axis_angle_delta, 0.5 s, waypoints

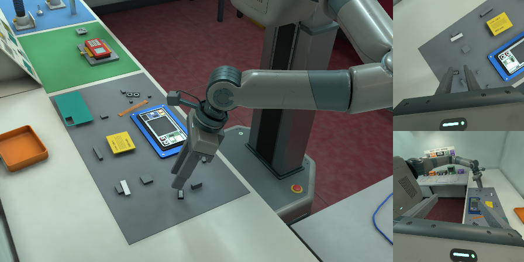R 468 -99 342, -21 91 -37, 96 11 -27, 128. L 596 414 47, 31 -16 -94, -45 -89 1, 34. Base. Camera 934 1023 754, -41 -66 -63, -86 50 4

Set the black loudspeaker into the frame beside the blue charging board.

right position: 0.0 0.0 0.0; rotation: 0.72 -0.62 0.29 0.1
left position: 0.5 1.3 -2.9; rotation: 0.16 -0.05 -0.99 2.1
base: 0.0 0.0 0.0
